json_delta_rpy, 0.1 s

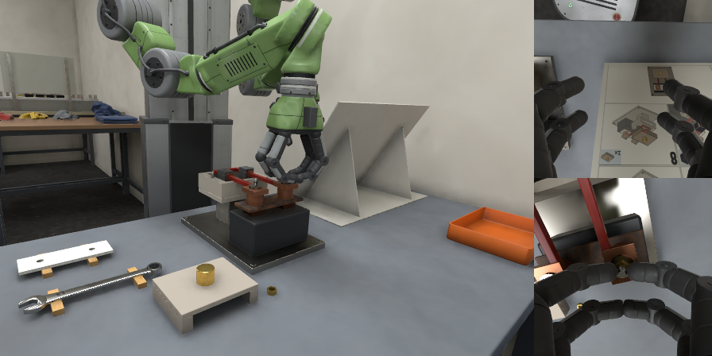R 475 38 122, 0 0 -100, 2 100 0, 7, tips 19 -12 130, 18 12 131, -18 6 129, -18 -6 129. L 250 191 167, 0 -1 -100, -20 98 -1, 72, tips 18 44 146, 18 -44 147, -18 -44 147, -18 44 147. Base. Camera 948 -262 271, -86 45 -25, 46 89 5

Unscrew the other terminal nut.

{"right": {"position": {"x": -1.4, "y": 3.8, "z": 0.1}, "rotation": {"roll": 0.2, "pitch": -0.1, "yaw": 12.1}, "grip": 0.00, "index": {"index_x": 0.0, "index_y": -1.1, "index_z": -0.5}, "middle": {"middle_x": 0.0, "middle_y": -1.2, "middle_z": -0.6}}, "left": {"grip": 0.58}}
